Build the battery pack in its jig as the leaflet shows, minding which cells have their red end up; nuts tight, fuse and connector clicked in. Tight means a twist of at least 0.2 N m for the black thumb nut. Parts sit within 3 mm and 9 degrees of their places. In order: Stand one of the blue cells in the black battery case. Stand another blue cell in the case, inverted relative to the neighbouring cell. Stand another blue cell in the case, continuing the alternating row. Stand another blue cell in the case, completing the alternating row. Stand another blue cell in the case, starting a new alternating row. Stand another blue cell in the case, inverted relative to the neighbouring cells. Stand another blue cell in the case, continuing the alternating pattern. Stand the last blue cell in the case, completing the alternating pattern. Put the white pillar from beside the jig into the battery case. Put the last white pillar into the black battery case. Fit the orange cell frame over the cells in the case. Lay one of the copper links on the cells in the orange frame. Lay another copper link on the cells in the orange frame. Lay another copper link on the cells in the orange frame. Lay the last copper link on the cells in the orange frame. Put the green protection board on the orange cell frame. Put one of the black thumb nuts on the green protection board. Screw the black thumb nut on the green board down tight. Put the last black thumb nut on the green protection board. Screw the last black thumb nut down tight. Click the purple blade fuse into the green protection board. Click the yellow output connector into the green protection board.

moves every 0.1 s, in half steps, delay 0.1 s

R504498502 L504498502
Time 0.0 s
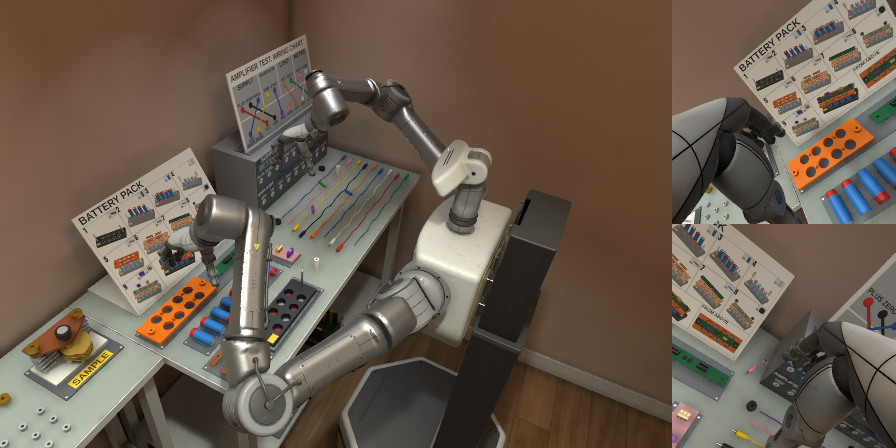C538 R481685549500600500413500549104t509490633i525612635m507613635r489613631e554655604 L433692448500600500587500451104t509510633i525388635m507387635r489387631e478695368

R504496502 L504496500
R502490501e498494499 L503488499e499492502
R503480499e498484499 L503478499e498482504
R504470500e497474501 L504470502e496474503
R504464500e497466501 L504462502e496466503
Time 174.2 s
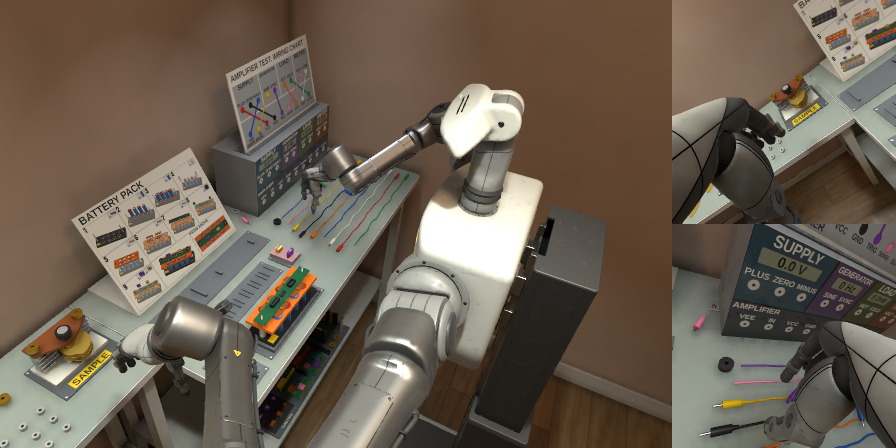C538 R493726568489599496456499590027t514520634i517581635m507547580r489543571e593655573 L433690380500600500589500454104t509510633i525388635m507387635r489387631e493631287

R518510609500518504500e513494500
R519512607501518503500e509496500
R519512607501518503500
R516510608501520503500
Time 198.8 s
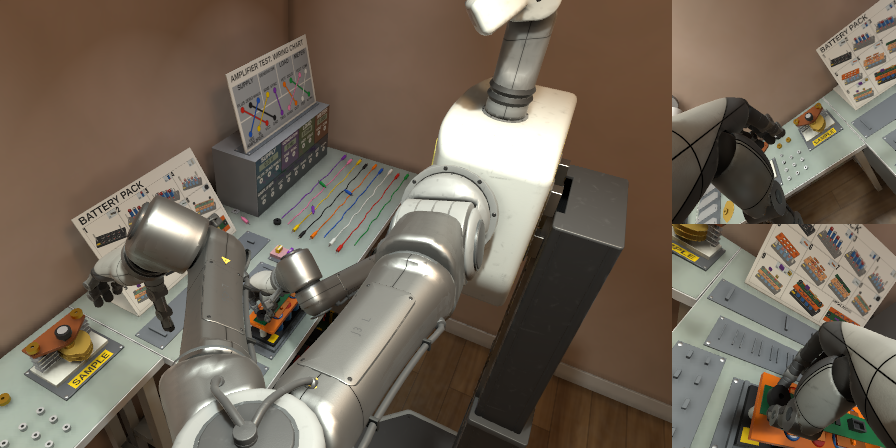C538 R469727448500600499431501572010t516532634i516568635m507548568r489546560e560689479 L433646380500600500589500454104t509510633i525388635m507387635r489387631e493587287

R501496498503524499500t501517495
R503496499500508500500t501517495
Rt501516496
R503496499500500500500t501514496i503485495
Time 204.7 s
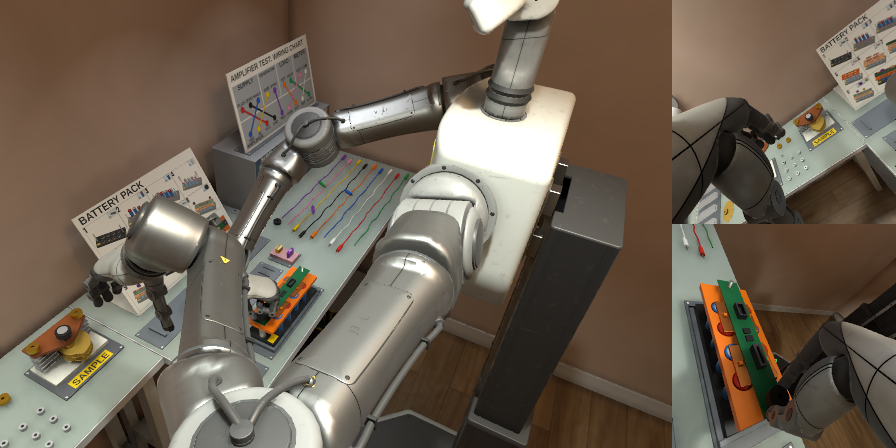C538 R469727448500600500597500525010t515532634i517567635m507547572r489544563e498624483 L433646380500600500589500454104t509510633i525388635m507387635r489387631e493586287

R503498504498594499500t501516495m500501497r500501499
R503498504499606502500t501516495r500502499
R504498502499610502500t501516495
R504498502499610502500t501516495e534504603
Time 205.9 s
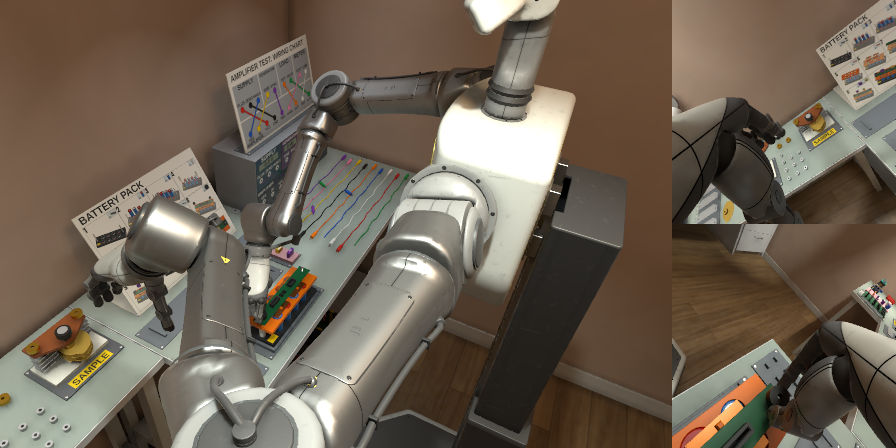C538 R468727448500600501485501401010t515532634i517567635m507548568r489547560e510620526 L433646380500600500589500454104t509510633i525388635m507387635r489387631e493586287

R509498500499538502500t501516495
R507498499499552502500t501517495
R506500496499578502500t501517495e618656513
R505498498501600503500t501517496
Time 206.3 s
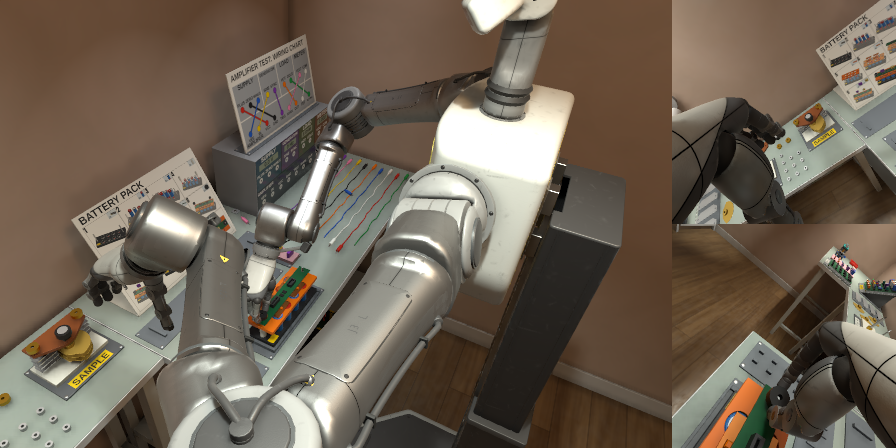C538 R468727448500600501461501408010t515531634i517567635m507548568r489547560e524638535 L432647380500600500589500454104t509510633i525388635m507387635r489387631e493586287

R504498500501610503500t501516496
R504498500501612503500t501517495e594634412
R505498498501612503500t501516495
R504500497504610502500t501516495e545588375
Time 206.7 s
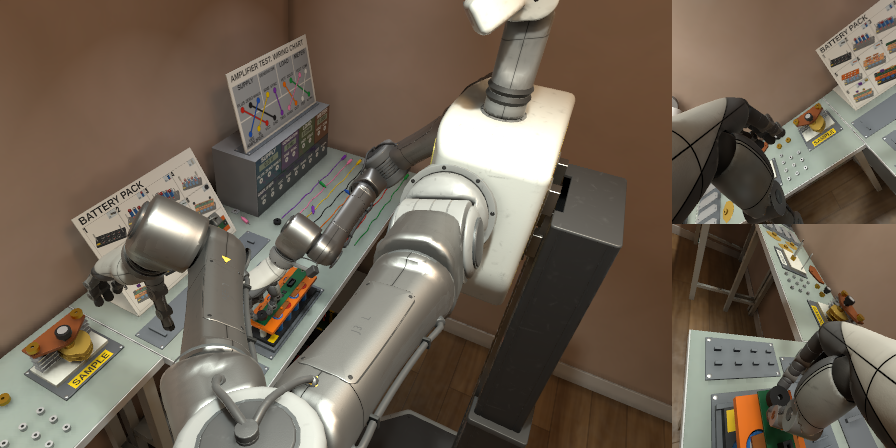C538 R468727448501600500410501457010t515531634i517567635m507548568r489547560e548669526 L433646380500600500589500454104t509510633i525388635m507387635r489387631e493587287

R504498497504610502500t501516495 Le496500503
R504498497504612502500t501516495
R504498497502612501500t501517495e495530355
R504498495503598499500t501517495e469504389
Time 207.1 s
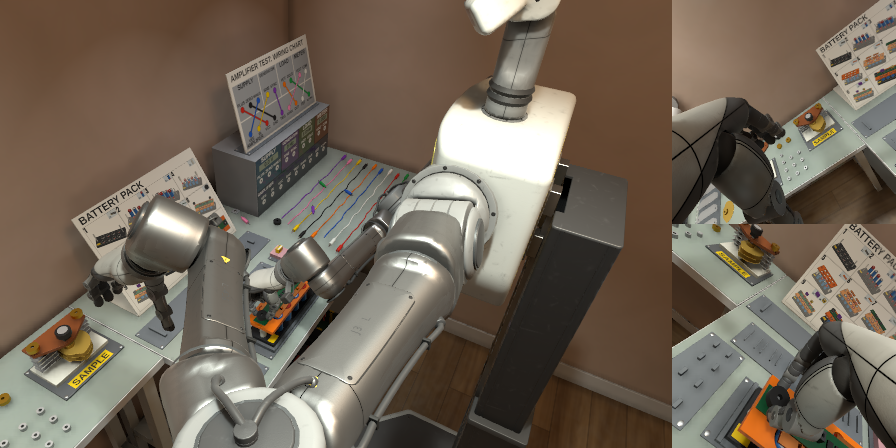C538 R468727448500600499411501545010t515531634i517567635m507548568r489547560e555685499 L433646380500600500589500454104t509510633i525388635m507387635r489387631e493587287

R504498495504572500500t501517495e455486436
R504498497503544499500t501516495e459484469
R501496498503520499500t501516495
R502496496t501516495
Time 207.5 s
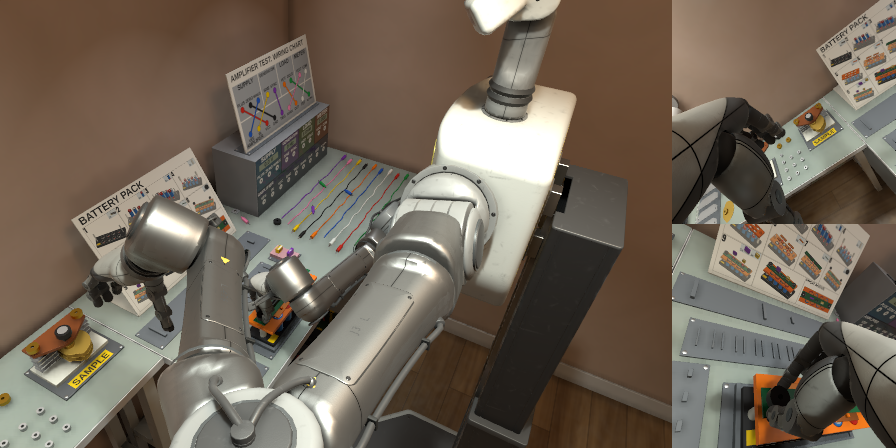C538 R469727448500600500448500585010t515531634i517567635m507548568r489547560e550684484 L433646380500600500589500454104t509510633i525388635m507387635r489387631e493586287

Rt501517495
Rt501516495
R502498496500496500500t500509498i501491498 L503498499
R501498498500494500500t500501500i500499500e489494513
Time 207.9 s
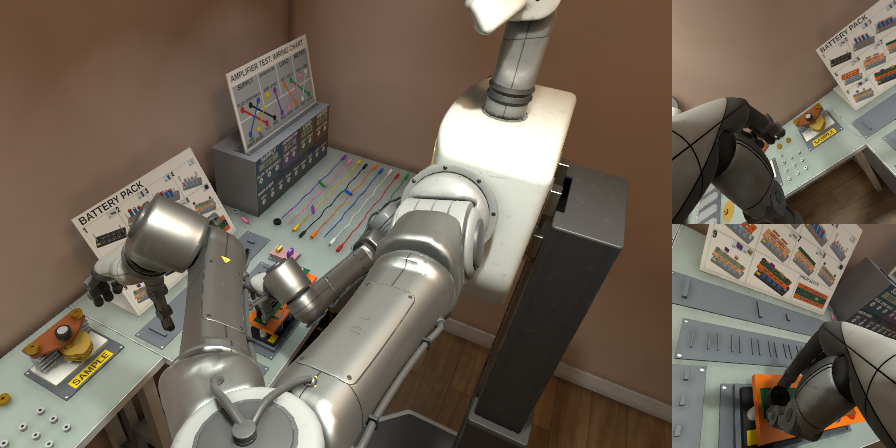C538 R469727448500600500450500587010t515532634i517567635m507548568r489547560e549684483 L433646380500600500589500454104t509510633i525388635m507387635r489387631e493586287

R503496499500484500500t500499500i500500499e481488535
R504496497500464500500i500500499
R501498498500438500500t500499500i500500499e492482581
R503498499499412497500t500499500
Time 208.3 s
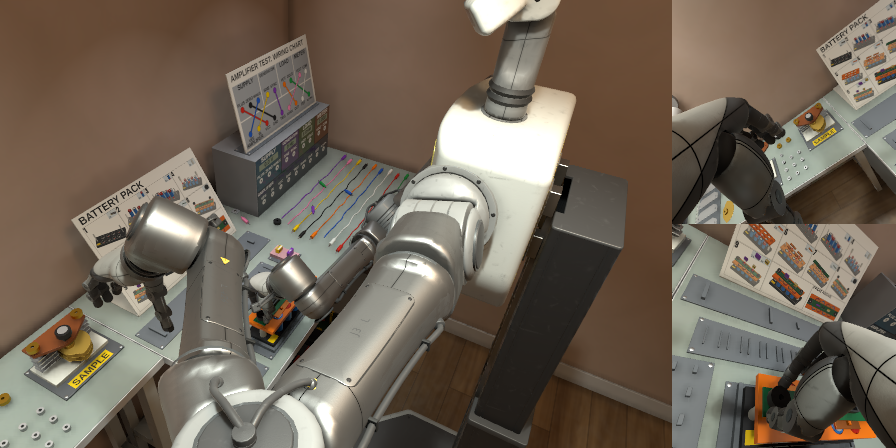C538 R469727448500600501435499576013t515530634i516570635m507548568r489547560e547683490 L433647380500600500589500454104t509510633i525388635m507387635r489387631e493587287

R504496500499396497500t499496500i500503500e491454629
R504496500498390499500t499492500i500508500m500498504r500498505
R504496502498388499500t499494500m500499508e475422624
R504496502498388499500t500498500i500504500m500499509r500499506
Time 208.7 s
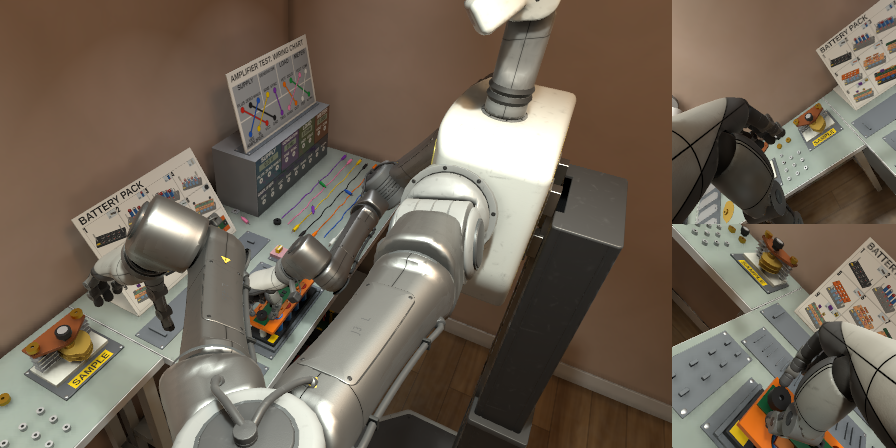C538 R469727448500600502401500511021t514524634i516576635m507547571r489545563e545674514 L433646380500600500589500454104t509510633i525388635m507387635r489387631e493587287

R504496502496388498500m499500507r500499506e447390595
R503496499496388498500r500499505
R503494499496390498500m500500502r500499503e400348540
R503496499496394498500
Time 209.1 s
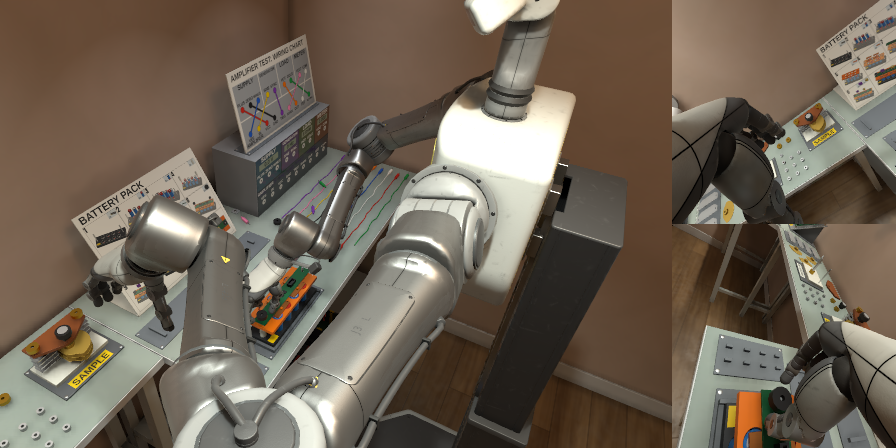C538 R469727447500600502424501435022t514524634i516578635m506547579r489544570e535652533 L433646380500600500589500454104t509510633i525388635m507387635r489387631e493587287

R504496502496398498500i500499500r500500501
R501496503496404498500
R492494507500410500500e362320308
R488490510502410501500e416406326
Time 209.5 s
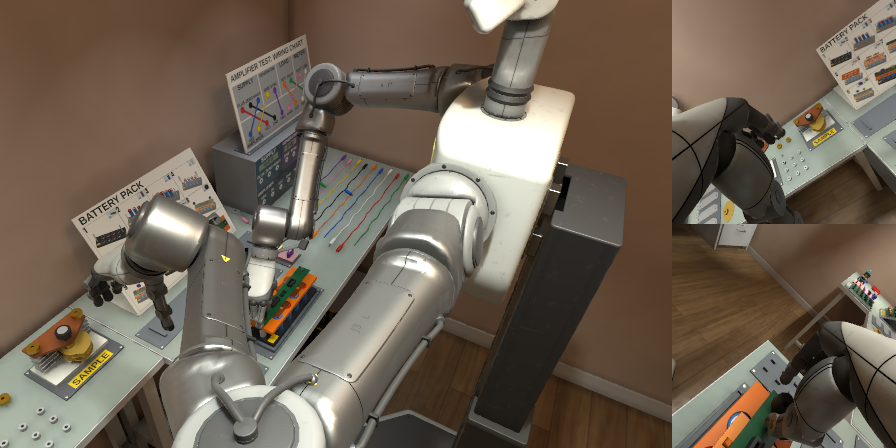C538 R469727446499600499486499401022t514524634i516578635m507547580r489543571e506615523 L433647380500600500589500454104t509510633i525388635m507387635r489387631e493587287

R502492505501406498500e462488386
R508498506502402496500e485534426 Le495502502
R509502509504396497500e493558432
R505502504503390499500e499566428
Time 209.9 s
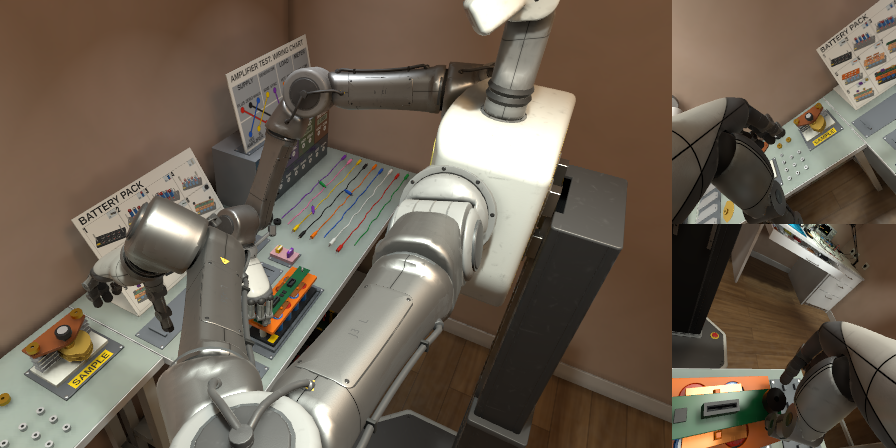C538 R469726447499600499544499410022t514524634i516577635m507547580r489544571e495605498 L433646379500600500589500454104t509510633i525388635m507387635r489387631e493587287

R502502501503388499500e505574429
R502502496503390499500e510574429
R503502499503390499500e513566428
R503500499503402499500e513550437
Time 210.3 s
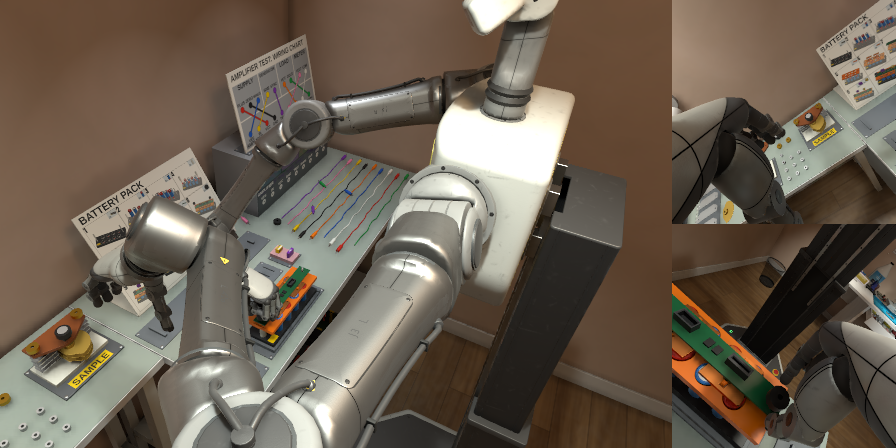C538 R469727448500600499598500479022t514524634i516577635m507547580r489544571e496618486 L432647380500600500589500454104t509510633i525388635m507387635r489387631e493587287

R504498502503426499500e509532453
R504498502502454501500
R503500499
hold
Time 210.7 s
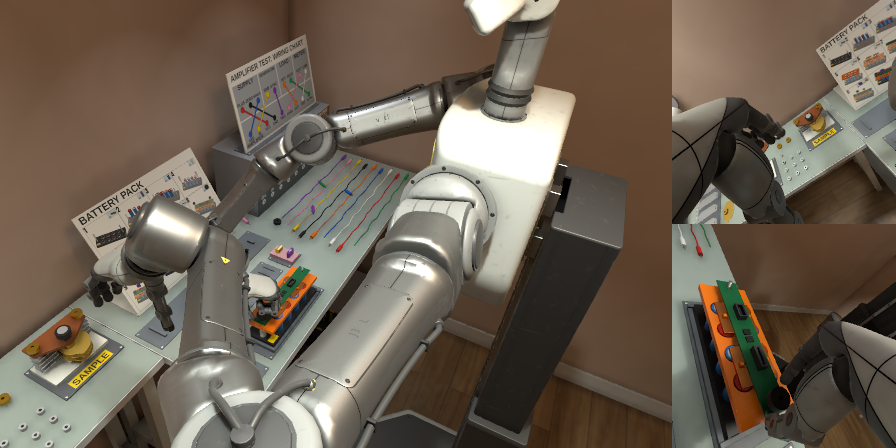C538 R469727448500600500597500526022t514524634i516577635m507547580r489544571e497623477 L433646380500600500589500454104t509510633i525388635m507387635r489387631e493587287

hold
hold
hold
R504498500500498500500
R506498501
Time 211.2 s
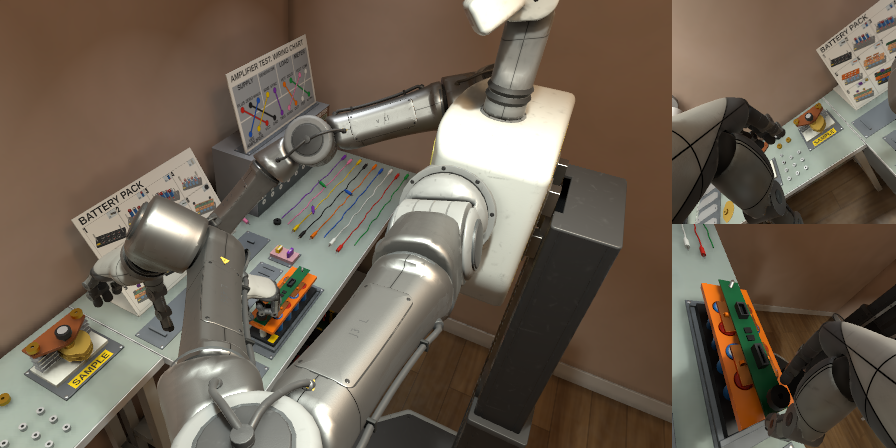C538 R469727448500600500597500526022t514524634i516577635m507547580r489544571e497624476 L433646380500600500589500454104t509510633i525388635m507387635r489387631e493587287

hold
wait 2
Rt501502500i500498500
Rt501504500i500496500
hold
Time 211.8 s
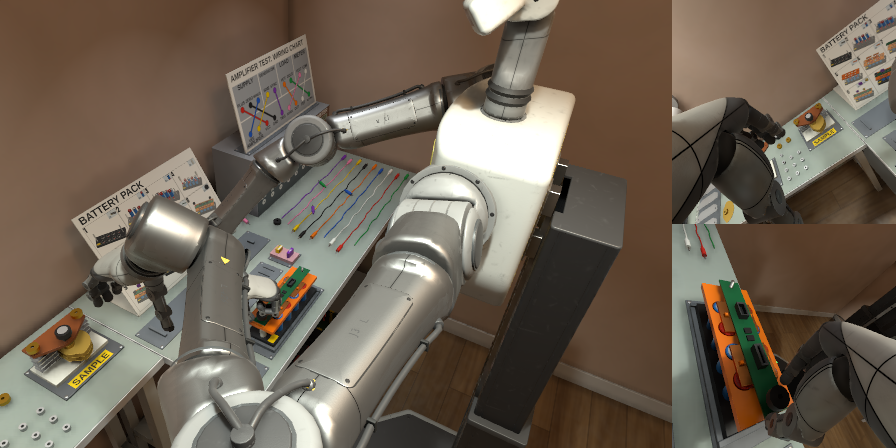C538 R469727448500600500596500527021t514525634i516576635m507547580r489544571e497623476 L433646380500600500589500454104t509510633i525388635m507387635r489387631e493587287

Rt501504500i500496500
Ri500496500
Rt501503500i500496500
Rt501503500i500496500
Rt500499500i500496500
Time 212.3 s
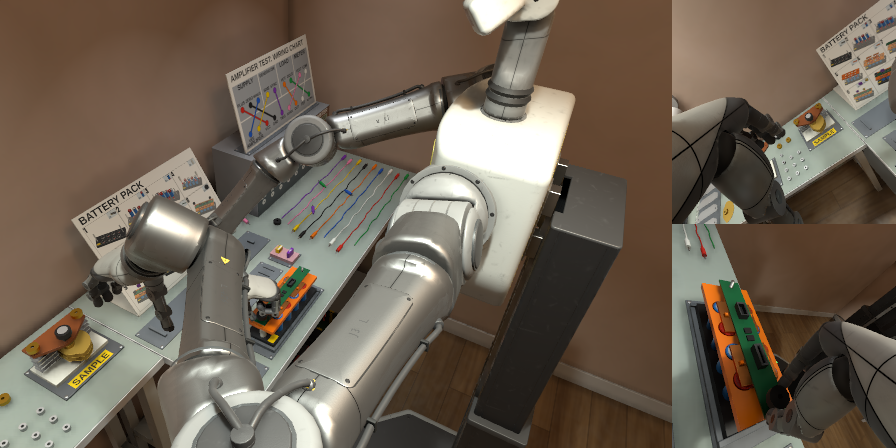C538 R469727448500600500596500527013t515529634i517571635m507547580r489544571e497623476 L433646380500600500589500454104t509510633i525388635m507387635r489387631e493587287

Rt500499500i499500500
Rt500505499i500496499r500500499
Rt501509498i501493498m500500497r500500497
Rt500508498
R504498502500514500500t500508499i501493498m500500496r500500497e506520510
R504496502500538500500t500507499i501492498m500500497r500500497e512534535
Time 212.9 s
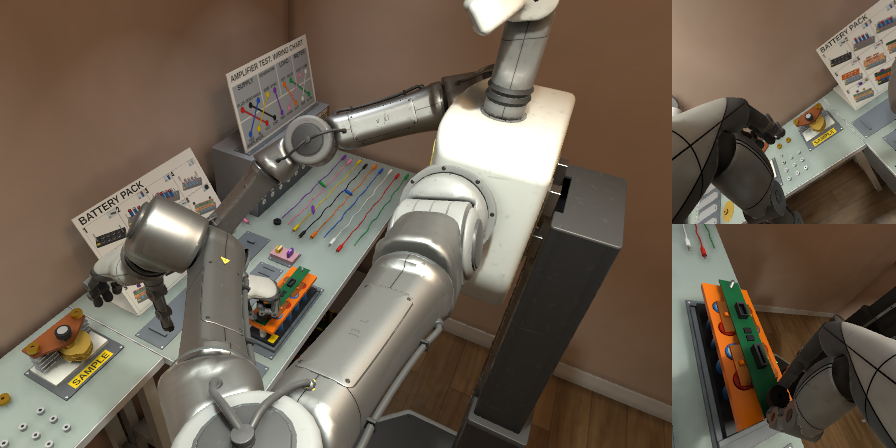C538 R469727448500600500596500527011t515530634i517569635m507547577r489544569e497623476 L433646380500600500589500454104t509510633i525388635m507387635r489387631e493587287

R504498502500566500500t500508498m500500497r500500497e520544559
R503498504499590502500t501508498i501493498m500500497r500500497
R503498504499606502500t501510498i501492498m500500497r500501497
R503498504500610500500t501512497i501490497m500500497r500501497
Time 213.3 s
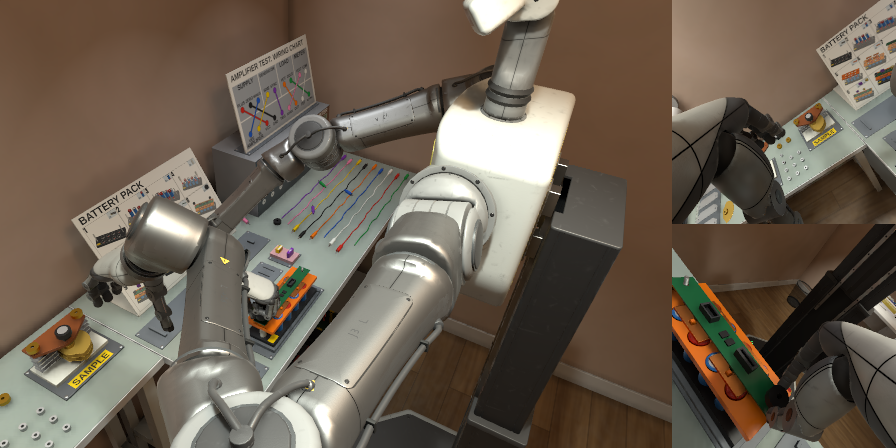C538 R469727447500600500599500483011t515530634i517568635m507547573r489544565e500630488 L433646380500600500589500454104t509510633i525388635m507387635r489387631e493587287

R504498502500612500500t501514497i502489497m500500497r500501497
R505498503499612502500t501515496i502487496m500501497r500501498
R505498503497612501500t501517495i502485495
R505498503497610501500t501517495m500501498r500502499
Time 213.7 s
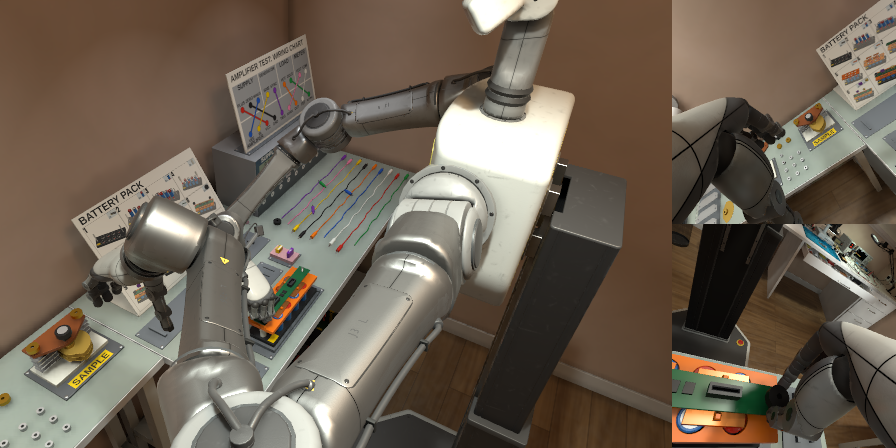C538 R469727448500600502556502417011t515531634i517568635m507547569r489545561e506630511 L432647380500600500589500454104t509510633i525388635m507387635r489387631e493587287

R506498501497610501500t501517495
R507498499498612504500t501517495
R509498495499610502500t501517495
R510496494497610501500t501517495e441400447
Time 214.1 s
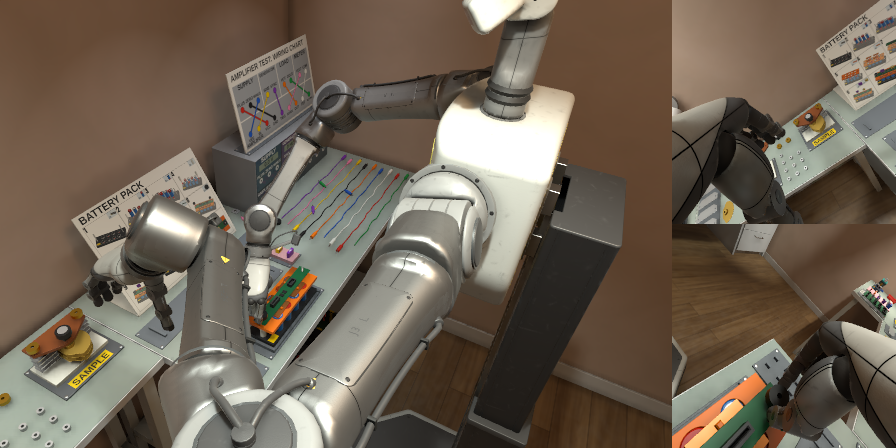C538 R468727448500600502479502402011t515531634i517568635m507548567r489547560e511625527 L433646380500600500589500454104t509510633i525388635m507387635r489387631e493587287

R508496493497610501500t501517495e436414416
R504498500499612502500t501518495i502487496e464468438
R504498500501612503500t502519495e497534479
R508500502504612502500t502520495i502489497e520584501
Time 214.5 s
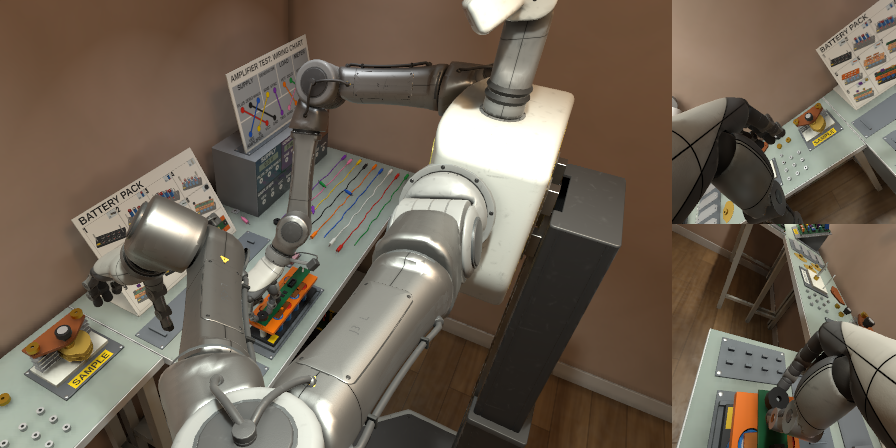C538 R468727447500600498415500448013t515528634i517565634m507548567r489547560e502609516 L432647380500600500589500454104t509510633i525388635m507387635r489387631e493587287

R508500502504610500500t502521495i502490497e530610497 Le496498503
R507500499504610500500t502521494i502488496e527612476
R506500496503610499500t502518495i502485495
R504498495503610499500t501517495e512582435
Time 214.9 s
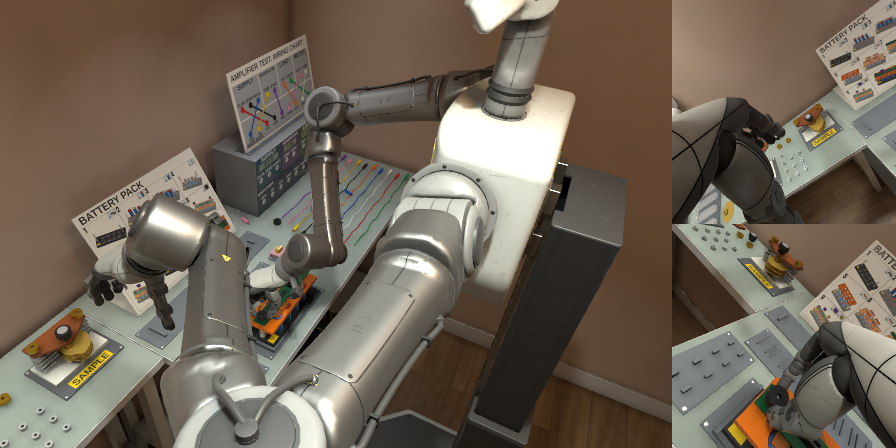C538 R468727448500600499403500526011t515531634i517568635m507548567r489547560e507629515 L433646380500600500589500454104t509510633i525388635m507387635r489387631e493587287

R504498495504598500500t502517495
R504498495504574500500t502517495
R504498497502546501500t502517495e504528464
R503498499502520501500t502516495
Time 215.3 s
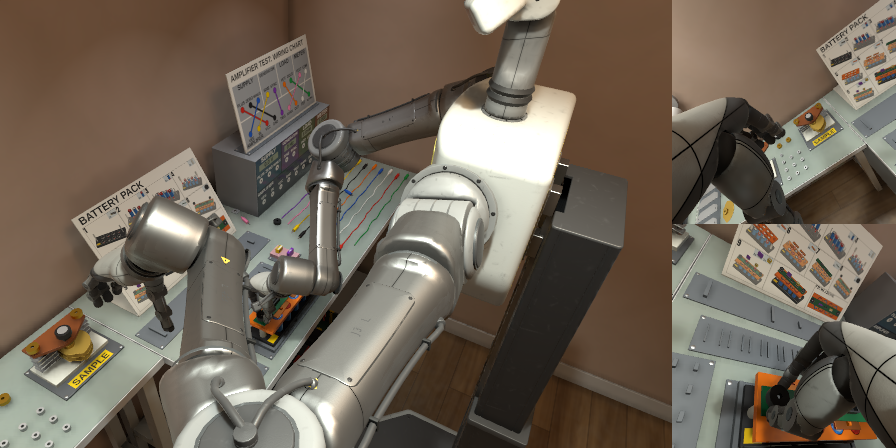C538 R469727448501600500438501578011t515531634i516568635m507548567r489547560e510644505 L433646380500600500589500454104t509510633i525388635m507387635r489387631e493587287

Rt502516495
Rt502516495
Rt501516495
R501498498500498500500t501509498i502491498
R501498498500496500500t500501500i500499500
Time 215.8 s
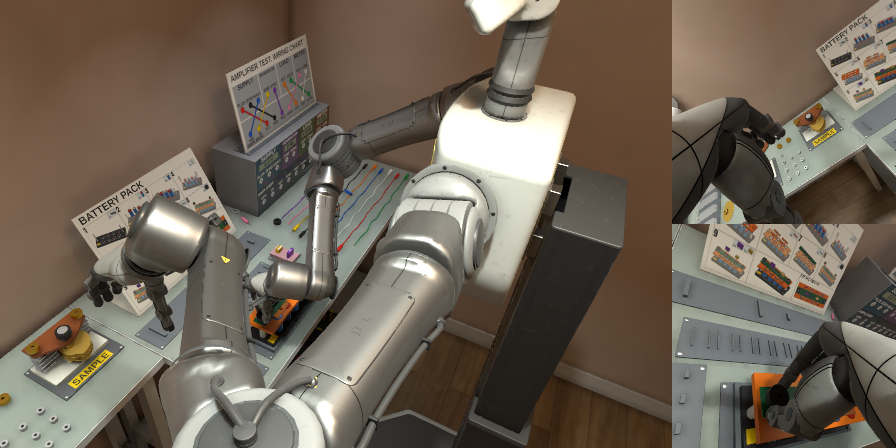C538 R469727448500600500450500587010t515531634i516568635m507548567r489547560e510645503 L433646380500600500589500454104t509510633i525388635m507387635r489387631e493587287

R501498498500484500500t500499500i500501500
R504498497500462500500
R503496499500438500500t500499500e488458534
R503496499500414500500i500500499
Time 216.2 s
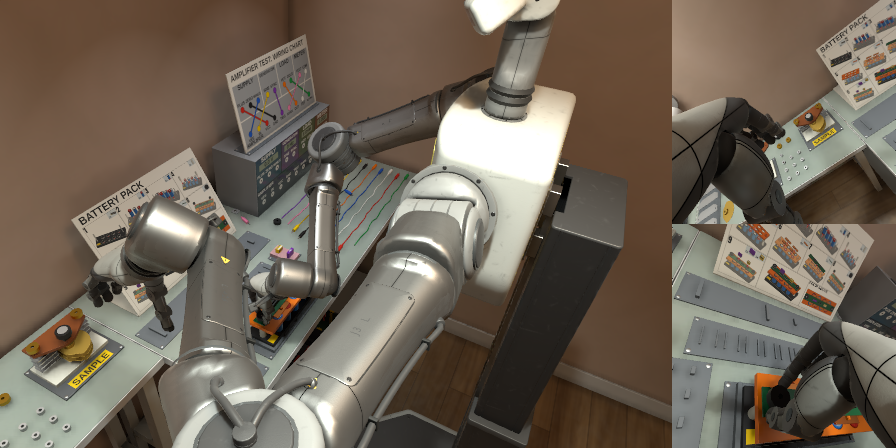C538 R469727448500600500439500579014t515530634i516571636m507548567r489547560e510643505 L433647380500600500589500454104t509510633i525388635m507387635r489387631e493587287

R504496502500396500500t499496500i500503500e486428556
R505498503500390500500t499494500i500507500m500499506r500498505e490422557
R505496503498388499500r500497507
R504496502498388499500i500503500m499500506r500497507e501432549
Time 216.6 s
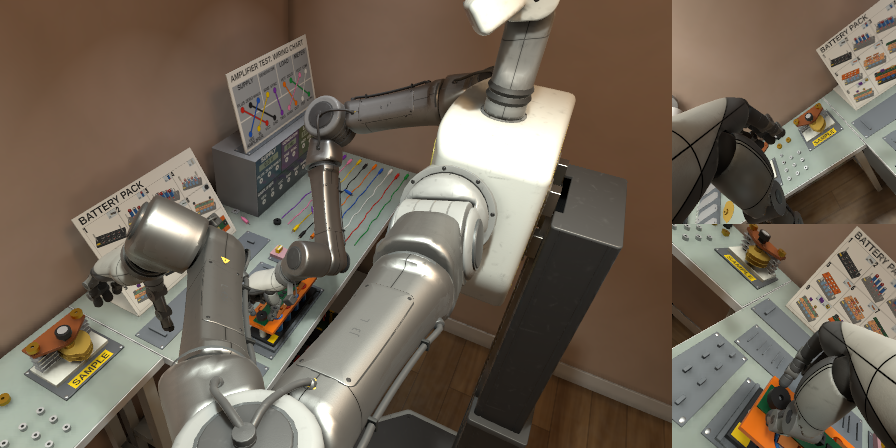C538 R469727447499600501402499521019t515526634i516575636m507548569r489546562e507629515 L433646380500600500589500454104t509510633i525388635m507387635r489387631e493587287

R504496502498388499500m499500507r500499505
R504498502499388497500r500500504
R503498504499388497500m500500502
R505498504498390499500m500500502
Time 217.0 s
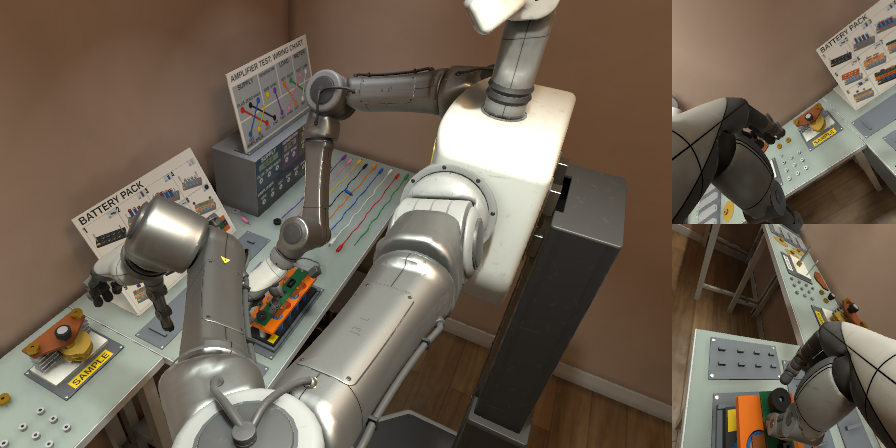C538 R469727447499600501412500452022t514524634i516578636m507547577r489544569e507617524 L433646380500600500589500454104t509510633i525388635m507387635r489387631e493587287

R504498506498390499500
R502498505499390497500
R501498503499388497500e484530455
R502500501499388497500
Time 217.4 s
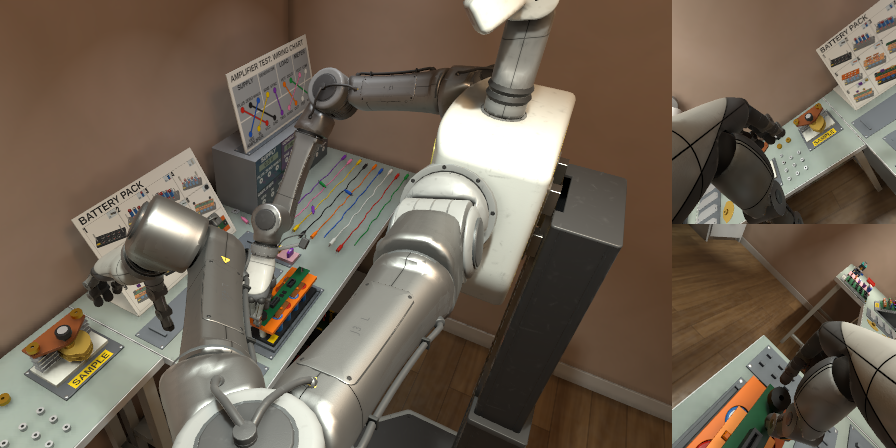C538 R469727448499600501474501403022t514524634i516578636m507547579r489544571e508618524 L433646380500600500589500454104t509510633i525388635m507387635r489387631e493587287

R502500501499390497500
R501498498501390498500
R501498498501390498500
R501498498501390498500e478528380
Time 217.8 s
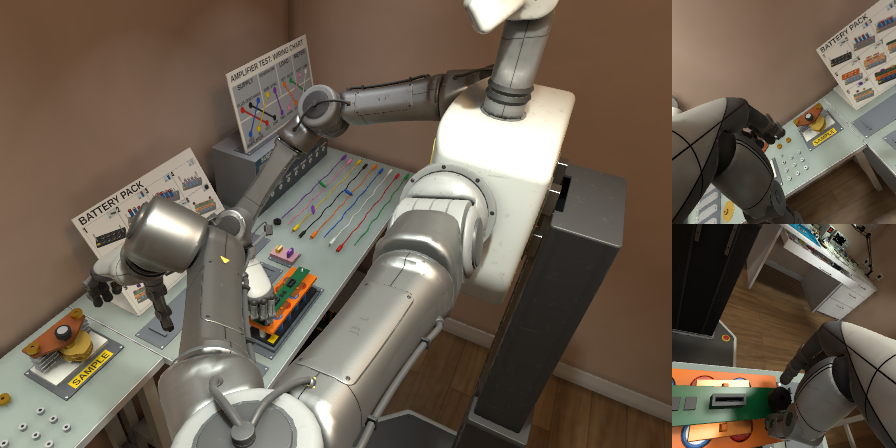C538 R469727448499600500561500421022t514524634i516578636m507547580r489544571e502623508 L432647380500600500589500454104t509510633i525388635m507387635r489387631e493587287

R501498498502388501500e490536388
R504498497502388501500e500538400
R504498500503402499500e504532418
R504498500503428499500e503522444
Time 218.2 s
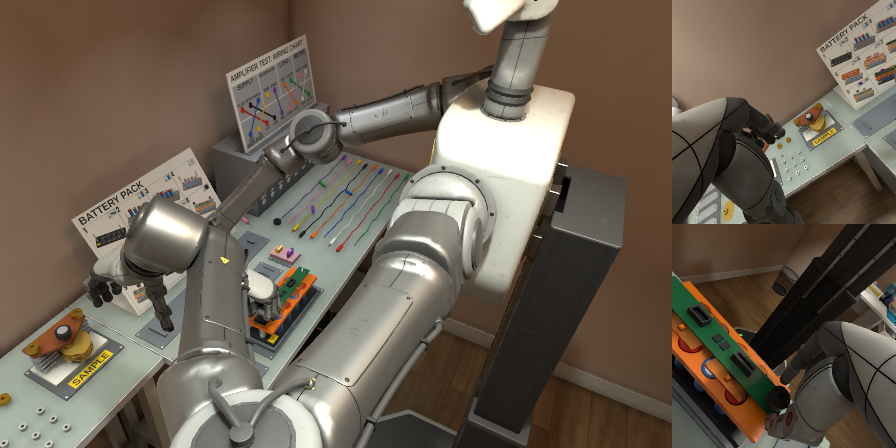C538 R469727448499600499599501490022t514524634i516578636m507547580r489544571e500629488 L433646380500600500589500454104t509510633i525388635m507387635r489387631e493587287

R503498499503456499500
R503500499502480501500
R503498499502494501500
hold
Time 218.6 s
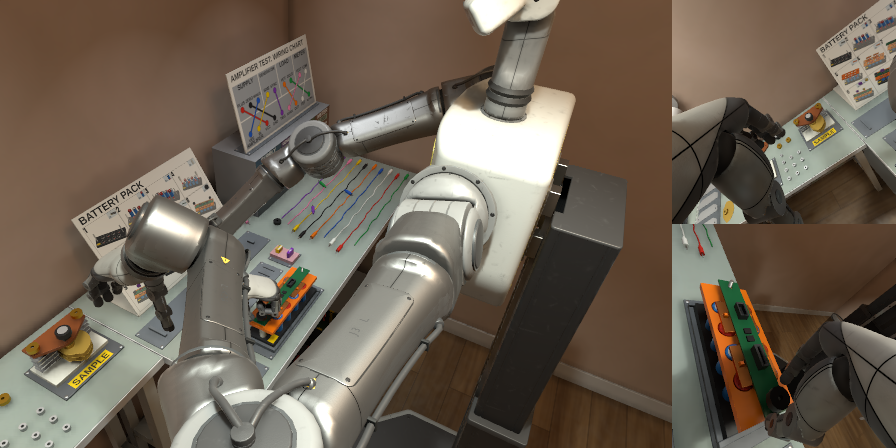C538 R469727448500600500597500526022t514524634i516578636m507547580r489544571e500631481 L433646380500600500589500454104t509510633i525388635m507387635r489387631e493587287

hold
Rt501503500i500496500
Rt501505500i500494500
Rt501505500i500494500
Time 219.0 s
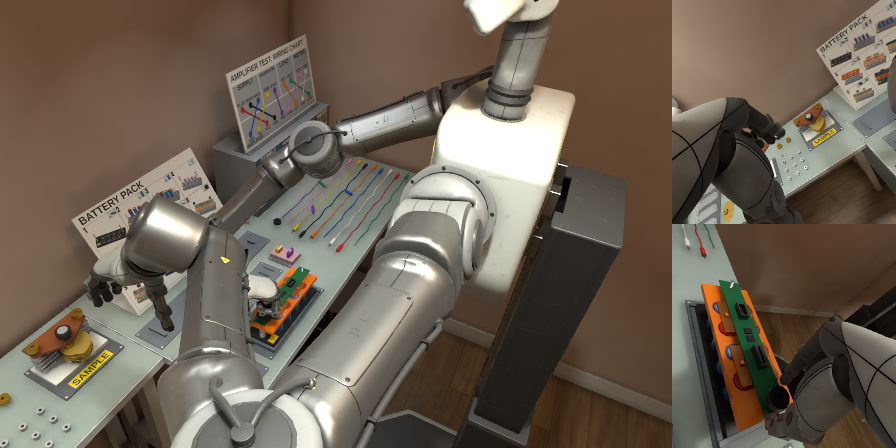C538 R469727448500600500596500527021t514524634i516577636m507547580r489544571e500631481 L433646380500600500589500454104t509510633i525388635m507387635r489387631e493587287

Rt501504500i500494500
Rt501504500i500494500
Ri500494500
Rt500499500i501493500
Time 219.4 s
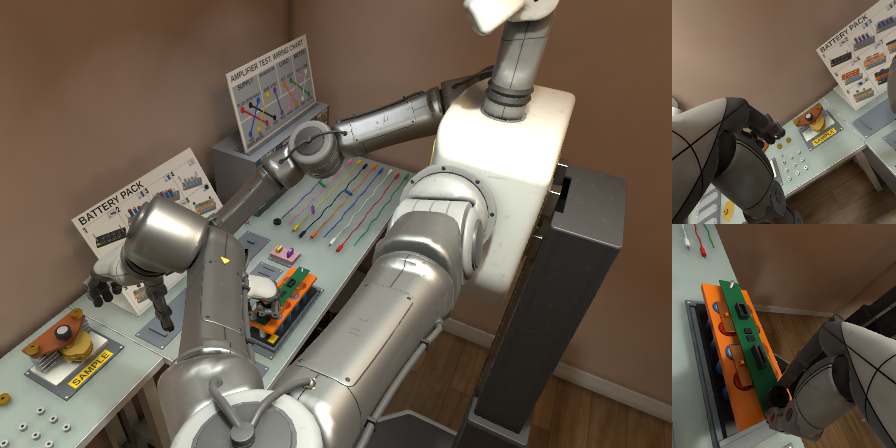C538 R469727448500600500596500526012t515530634i516569636m507547580r489544571e500631481 L433646380500600500589500454104t509510633i525388635m507387635r489387631e493587287

Rt500505499i501493498
Rt501513497i502488496m500500497r500500497
Rt502519494i503483493
R502498501500512500500t501518495m500500496r500500497e508518502
R504498502500538500500t502518495i503482494m500500497r500500497e515534523
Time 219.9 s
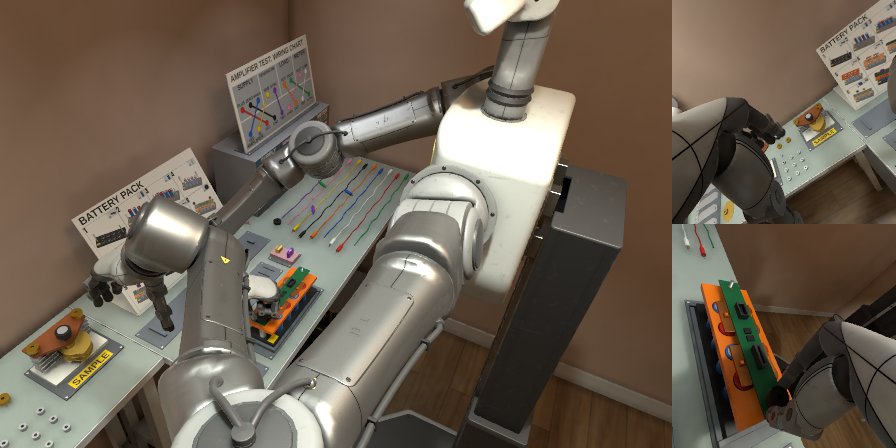C538 R469727448500600500597500526009t515531634i517567636m507547577r489544568e500631481 L433646380500600500589500454104t509510633i525388635m507387635r489387631e493587287

R504498502499566502500t501517496i502481494m500500497r500500497
R504498502499590502500t502517495m500500497r500500497e524534565
R504498502500604500500t502518495m500500497r500501497
R504498502500610500500t502518495m500500497r500501497
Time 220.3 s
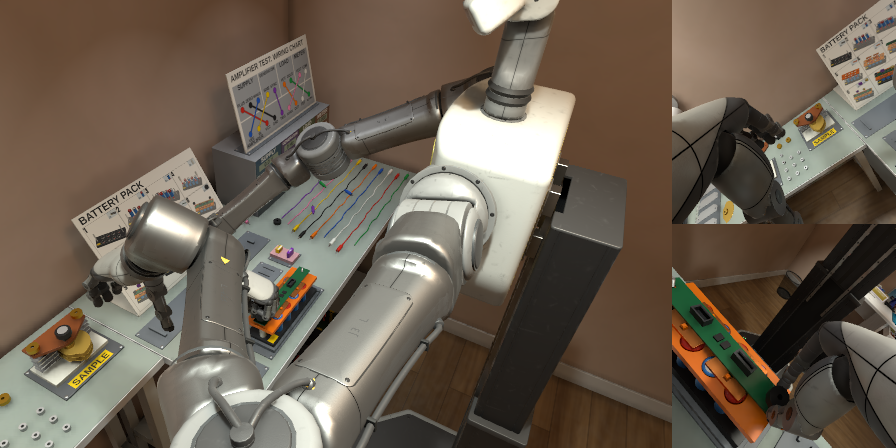C538 R469727448500600500599500483009t515531634i517567636m507547574r489544565e503637490 L433646380500600500589500454104t509510633i525388635m507387635r489387631e493587287

R504498502499612502500t502518495m500500497r500501497
R504498502499612502500t502518495m500500497
R505498503497612501500t502518495m500501497r500501498
R505498503497612501500t502518495
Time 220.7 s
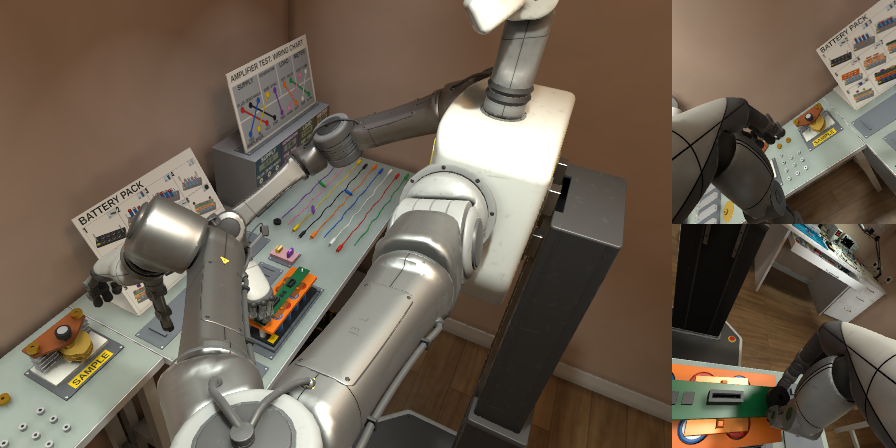C538 R469727447500600502547502412009t515531634i516567636m507547569r489545561e512642512 L433646380500600500589500454104t509510633i525388635m507387635r489387631e493587287

R505498503497608501500t502518495m500501499r500501499
R504498500498600504500t502518495e518464560
R505498498498590504500t501517495e468410529
R506498496497570501500t501518495e434382490
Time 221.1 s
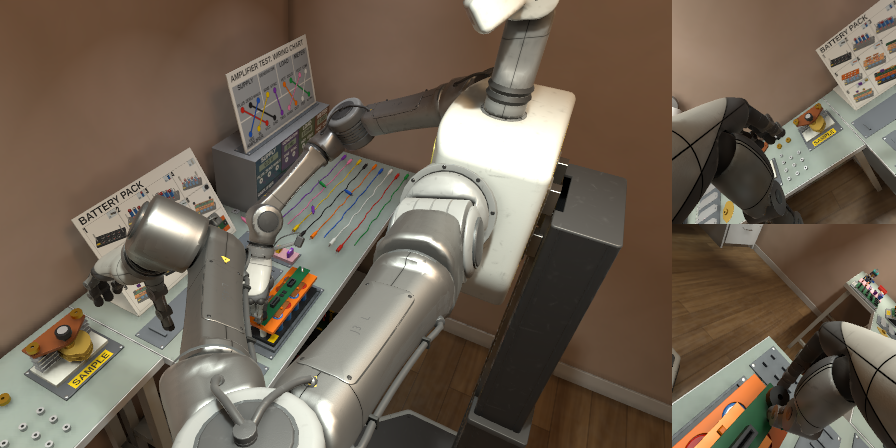C538 R469727448500600502474502404010t515531634i516567636m507548568r489546560e521639529 L433646380500600500589500454104t509510633i525388635m507387635r489387631e493587287

R507500495498548499500t502518495
R510498494498538499500t502518495i503483494e400358389
R511498496498536499500t502519494e410370361 Le496498503
R508498502502538501500t502520494e444416382
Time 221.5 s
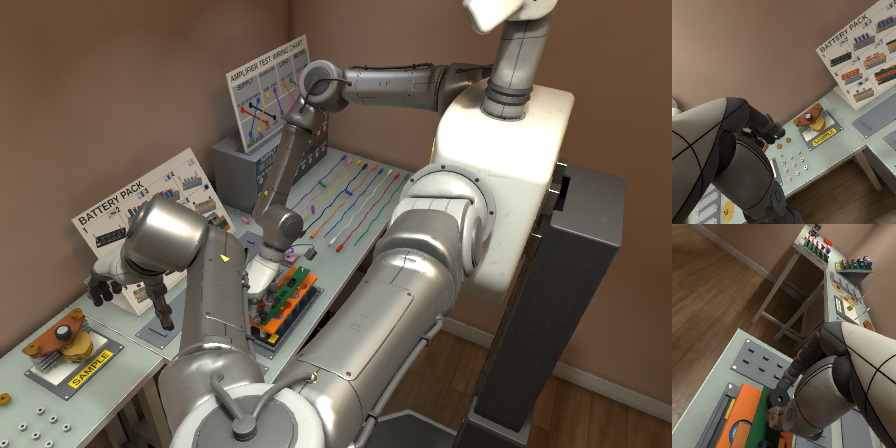C538 R469727447500600500444500417011t515529635i517565635m507548568r489546560e504611519 L432647380500600500589500454104t509510633i525388635m507387635r489387631e493586287

R506498501502540501500t502519494e474464430 Le496498503
R506498501501550503500t502520495e490494466
R505498503501562503500t502520495e496508485
R505500503502568501500t502520494e498518486
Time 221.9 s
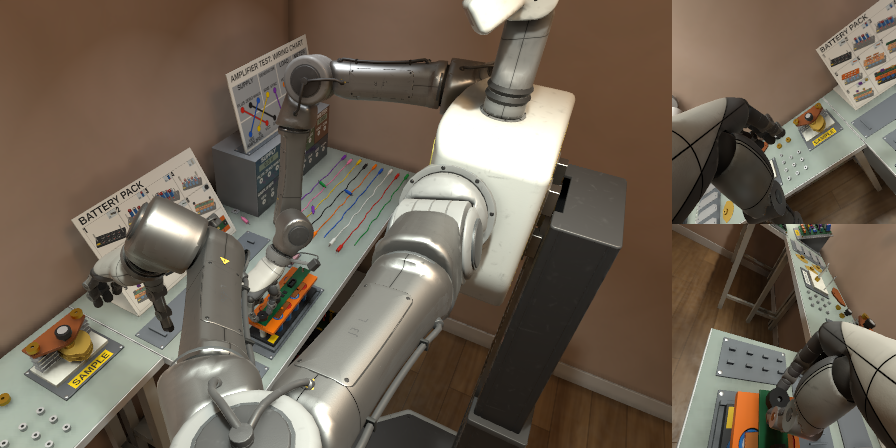C538 R469727447500600499418500443011t515530634i517565635m507548568r489546560e496600503 L433646380500600500589500454104t509510633i525388635m507387635r489387631e493587287

R504500500502582501500t502520494e503536499 Le497500501
R505500498502600501500t502519494e514570518
R507500499502610501500t502520494e530610535
R508498497502610501500t502520494e547644532
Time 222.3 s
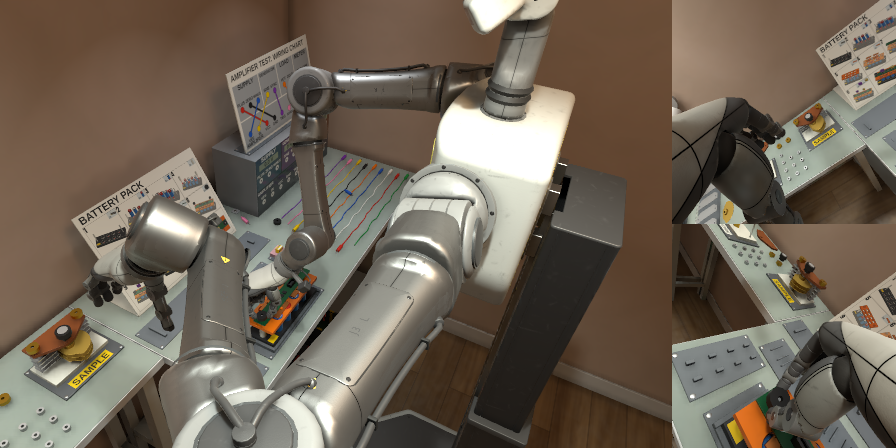C538 R468727448500600499400500504011t515530634i517566636m507548568r489546560e497608504 L433647380500600500589500454104t509510633i525388635m507387635r489387631e493587287

R507498499503610499500t502519494e557658510
R507500499503608499500t502519494
R507500499504588500500t502518495
R506498496504562500500t502518495
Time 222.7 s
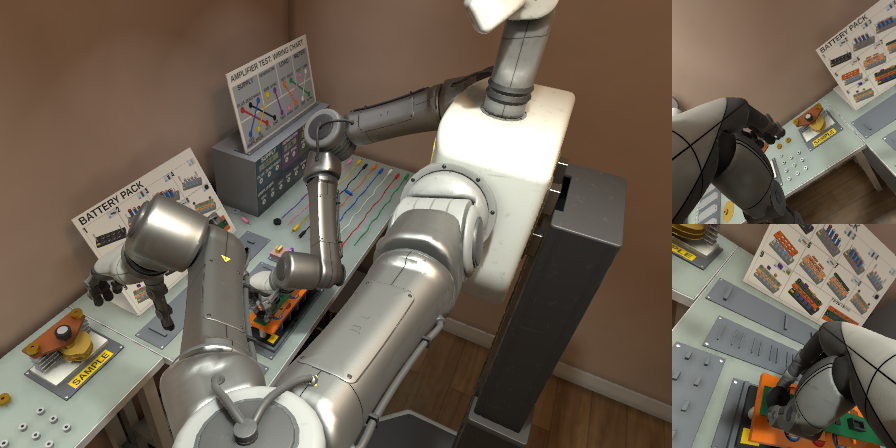C538 R468727448500600499432501573010t515531634i517567636m507548568r489546560e507636507 L433646380500600500589500454104t509510633i525388635m507387635r489387631e493587287

R505498498502534501500t502518495i503482494
Rt502517495
R504498500500502500500t502516495
Rt501517495
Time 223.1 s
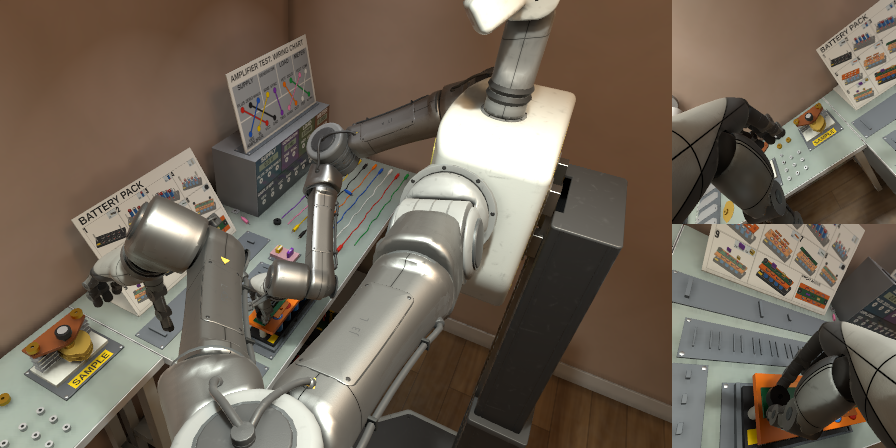C538 R469727448500600500449500586010t516532634i517568636m507548568r489546560e509643503 L433646380500600500589500454104t509510633i525388635m507387635r489387631e493587287

Rt501514496i502484495
R503498499502498501500t500506498i500493498
R503498499500494500500t500499500i499500500
R504498500500476500500i500501500
